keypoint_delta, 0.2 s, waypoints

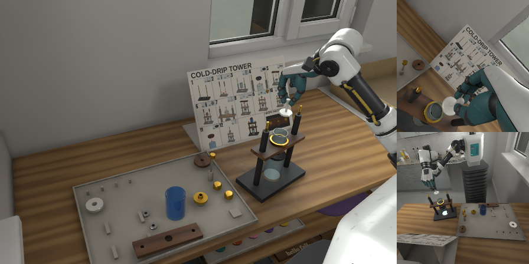R 279 507 853, -1 100 0, -62 -1 79, 6, tips 16 36 124, 24 57 125, 7 57 125, -10 42 56, -22 42 51. Base. Camera 825, 2 60 80, 100 -4 0

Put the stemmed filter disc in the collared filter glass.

R501538500492500504499499495t501510497i499496499m500496498r500500501l501500500 B500500500
